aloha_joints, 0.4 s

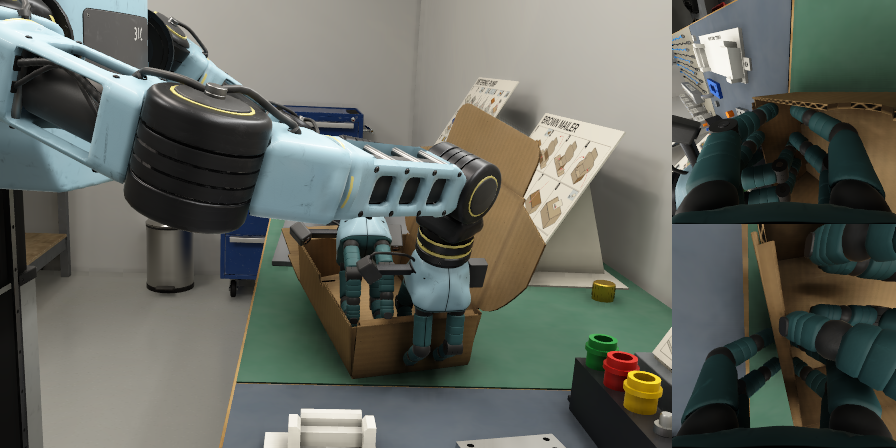R joints 72 30 -86 82 -89 72 124, 500 -59 33, -8 31 -95, -25 91 32, 6, tips 18 -14 129, 19 8 127, -19 12 128, -19 -9 128. L joints 51 34 -71 108 -112 53 164, 434 -54 64, 13 -67 -73, -11 72 -68, 11, tips 19 14 131, 19 -14 131, -19 -30 133, -19 14 131. Torso joints 733. Base. Camera 458 -860 357, -8 97 -22, 99 9 4
[0.886, 0.585, -1.236, 1.886, -1.951, 0.928, 2.857, 0.10, 0.019, 0.014, 0.131, 0.019, -0.014, 0.131, -0.019, -0.030, 0.133, -0.019, 0.014, 0.131, 1.260, 0.525, -1.493, 1.431, -1.554, 1.260, 2.159, 0.05, 0.018, -0.014, 0.129, 0.019, 0.008, 0.127, -0.019, 0.012, 0.128, -0.019, -0.009, 0.128, 0.733, 0.000, 0.000, 0.000]

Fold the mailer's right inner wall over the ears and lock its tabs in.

[0.882, 0.573, -1.250, 1.864, -1.948, 0.938, 2.848, 0.10, 0.019, 0.014, 0.131, 0.019, -0.013, 0.131, -0.019, 0.002, 0.125, -0.019, 0.014, 0.131, 1.262, 0.525, -1.491, 1.431, -1.551, 1.262, 2.164, 0.14, 0.018, -0.020, 0.129, 0.019, 0.014, 0.127, -0.019, 0.018, 0.128, -0.019, -0.015, 0.129, 0.733, 0.000, 0.000, 0.000]
